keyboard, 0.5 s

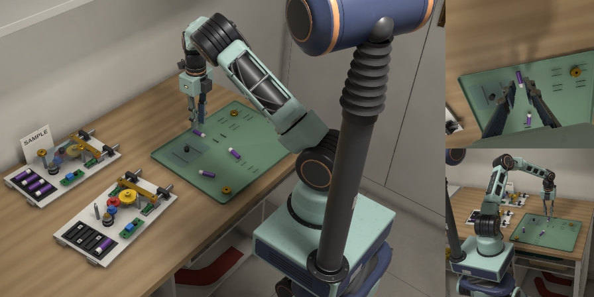R -78 1001 1341, 1 100 0, 62 0 78, 24. Base. Camera 1068, 0 64 77, 100 0 0

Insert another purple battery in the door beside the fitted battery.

> d1 f29 s2 i1 e1 j1
